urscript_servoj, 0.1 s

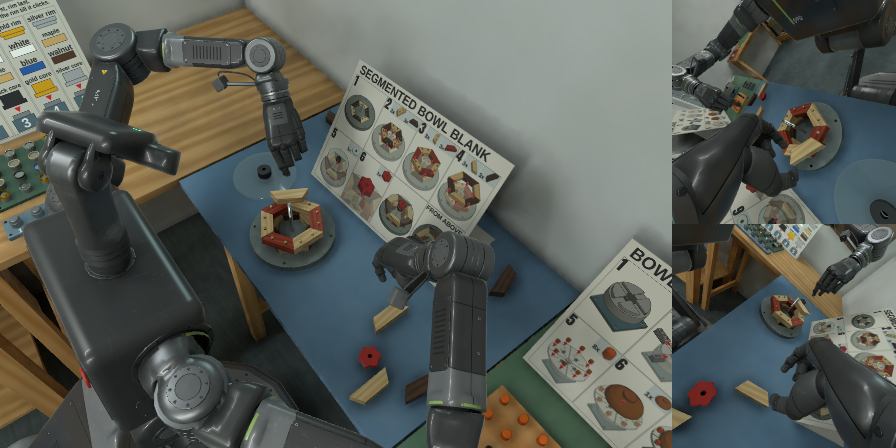R joints 102 61 -79 106 123 -77 -46, 422 -201 127, 0 0 -100, -3 100 0, 22, tips 15 22 124, 15 73 125, 6 44 74, -10 40 66, -21 39 59. L joints 121 52 -103 101 138 -75 -76, 430 163 141, 12 -7 -99, 46 89 0, 22, tips 15 -21 124, 15 -72 125, 6 -43 74, -10 -40 66, -21 -39 60. Torso joints 208. Base. Camera 59 -531 931, 36 50 -79, 80 -59 -1
servoj([1.7741, 1.0729, -1.3777, 1.8550, 2.1418, -1.3498, -0.8029]) # right
rq_move(197) # right
set_thumb([0.015, 0.022, 0.124]) # right
set_index([0.015, 0.073, 0.125]) # right
set_middle([0.006, 0.044, 0.074]) # right
set_ring([-0.010, 0.040, 0.066]) # right
set_little([-0.021, 0.039, 0.059]) # right
servoj([2.1087, 0.9144, -1.7952, 1.7571, 2.4153, -1.3017, -1.3327]) # left
rq_move(198) # left
set_thumb([0.015, -0.021, 0.124]) # left
set_index([0.015, -0.072, 0.125]) # left
set_middle([0.006, -0.043, 0.074]) # left
set_ring([-0.010, -0.040, 0.066]) # left
set_little([-0.021, -0.039, 0.060]) # left
set_torso([0.208])
set_base([0.000, 0.000, 0.0000])

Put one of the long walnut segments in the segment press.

rq_move(198) # right
set_thumb([0.015, 0.021, 0.124]) # right
set_index([0.015, 0.072, 0.125]) # right
servoj([2.1246, 0.9464, -1.8089, 1.7250, 2.3972, -1.3018, -1.2378]) # left
rq_move(197) # left
set_ring([-0.010, -0.040, 0.065]) # left
set_base([0.000, 0.000, -0.0001])
